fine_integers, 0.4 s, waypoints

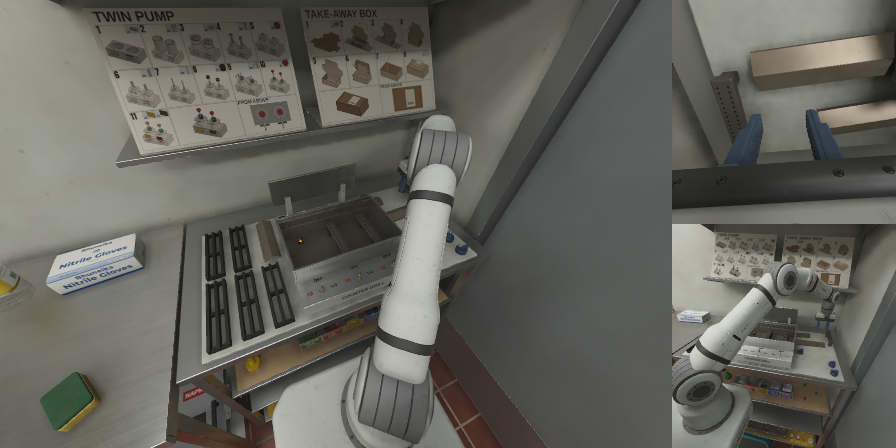R 618 -403 1024, 13 1 -99, -5 100 1, 44. Base. Camera 1 121 1542, 68 -25 -68, -35 -94 0
61841,-40268,102356,-678,30073,163,4357,0,0,0

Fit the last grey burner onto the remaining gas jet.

65040,-47543,99660,-682,29672,41,4357,12,-1,-1
